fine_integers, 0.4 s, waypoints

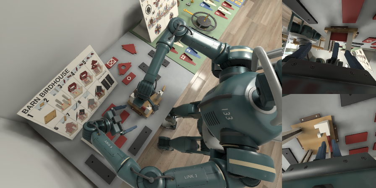R 422 0 85, -1 0 -100, 41 91 0, 20. L 467 100 121, -66 -55 -51, 65 -76 0, 110. Base. Camera 443 249 819, -1 -38 -92, -97 -21 10
42219,46,8456,-6652,-30642,-60,1977,46703,9959,12097,23229,8501,-13157,10958,0,0,0

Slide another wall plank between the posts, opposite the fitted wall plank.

42243,-35,9300,-6653,-30634,-43,1977,46705,9960,12092,23227,8505,-13155,10958,0,-3,-2
